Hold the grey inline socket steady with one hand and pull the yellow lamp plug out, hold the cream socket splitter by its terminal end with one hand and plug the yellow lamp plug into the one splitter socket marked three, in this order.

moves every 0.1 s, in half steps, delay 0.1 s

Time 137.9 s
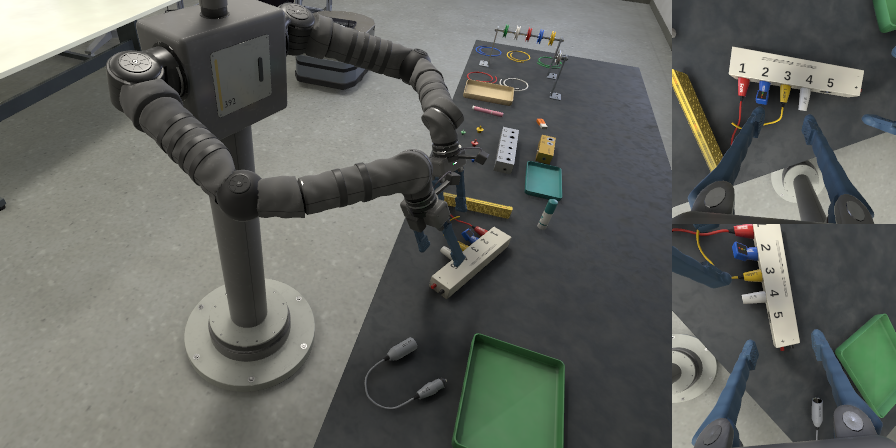C542 R571691439543590500563470428085e461639424 L585694477524593473426500433060e565637578

done
